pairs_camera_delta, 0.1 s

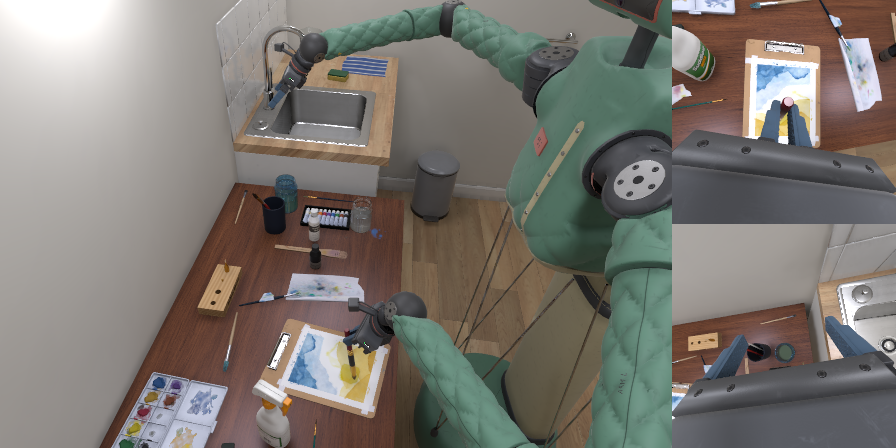R -200 -426 1521, -63 55 55, 8 -66 75, 109. L 35 276 1111, -53 43 73, 44 -59 68, 12. Base. Camera 1130, 2 -75 -66

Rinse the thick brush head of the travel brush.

R: position x=+0 y=+0 z=+0 | L: position x=+2 y=-26 z=-7 rotation rx=-0.1 ry=+0.3 rz=+0.5 grip=-12 | base forward=+0 left=+0 turn_left=+0.0
